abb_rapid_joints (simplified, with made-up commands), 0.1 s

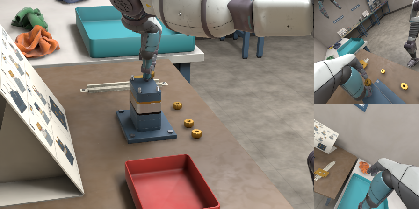R joints 29 106 -4 127 85 -58 42, 545 -429 445, 0 0 -100, 100 0 0, 119, tips 21 -14 152, 30 130 154, 6 130 155. L joints 80 40 -71 86 104 -73 -68, 692 115 134, 1 0 -100, 26 97 0, 14, tips 22 -34 153, 23 -81 155, 8 -54 93. Torso joints 523. Camera 837 1342 585, -12 -91 -40, -99 13 1
T_ROB_R: MoveAbsJ [29.4,106.3,-3.8,127.1,84.7,-58.2,41.7], v10, fine, tool0;
T_ROB_R: g_MoveTo 119.0;
T_ROB_R: Set_thumb [21.3,-13.5,151.9];
T_ROB_R: Set_index [30.0,129.6,153.6];
T_ROB_R: Set_middle [5.7,130.2,154.5];
T_ROB_L: MoveAbsJ [80.2,40.2,-71.4,85.9,103.6,-72.9,-68.2], v10, fine, tool0;
T_ROB_L: g_MoveTo 13.5;
T_ROB_L: Set_thumb [21.6,-33.7,152.8];
T_ROB_L: Set_index [23.1,-81.2,154.8];
T_ROB_L: Set_middle [8.1,-54.1,92.6];
Set_torso [523.4];

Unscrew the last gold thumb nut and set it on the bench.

T_ROB_R: MoveAbsJ [29.7,106.3,-4.1,127.1,84.7,-58.2,41.6], v20, fine, tool0;
T_ROB_L: MoveAbsJ [82.7,34.6,-73.0,78.2,107.4,-86.7,-87.2], v400, fine, tool0;
T_ROB_L: g_MoveTo 8.6;
T_ROB_L: Set_thumb [21.5,-36.4,152.8];
T_ROB_L: Set_index [24.1,-76.2,154.9];
T_ROB_L: Set_middle [8.0,-54.1,92.7];
